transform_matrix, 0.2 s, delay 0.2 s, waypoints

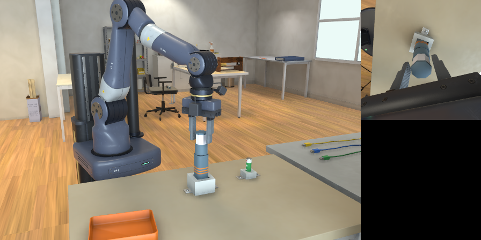R 475 130 174, 0 -1 -100, 93 37 0, 47. Camera 1214 -432 480, -81 53 -26, 55 83 -1
matrix: -0.371 0.929 0.001 0.475 0.929 0.371 -0.006 0.130 -0.006 -0.001 -1.000 0.174; gripper: 0.047

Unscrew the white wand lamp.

matrix: 0.452 0.892 0.004 0.474 0.892 -0.452 -0.008 0.131 -0.005 0.008 -1.000 0.174
